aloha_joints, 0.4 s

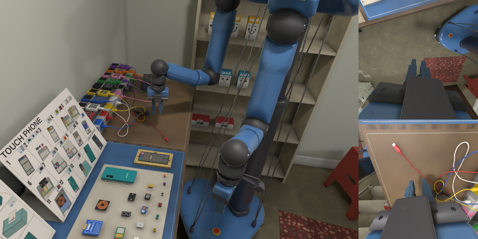R joints -17 -2 115 -1 -114 -60, 400 -120 107, 1 -1 -100, 97 -22 1, 21. L joints 46 2 113 0 -115 -92, 324 468 112, 0 0 -100, -72 -70 0, 13. Torso joints 786. Base. Camera 656 936 792, -28 -78 -55, -96 28 8
[0.802, 0.028, 1.970, 0.000, -1.999, -1.602, 0.14, -0.298, -0.027, 2.014, -0.012, -1.983, -1.053, 0.22, 0.786, 0.000, 0.000, 0.000]

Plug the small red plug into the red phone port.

[0.801, 0.027, 1.971, 0.000, -2.000, -1.601, 0.14, -0.565, -0.013, 1.918, 0.000, -1.900, -1.193, 0.22, 0.786, 0.000, 0.000, 0.000]
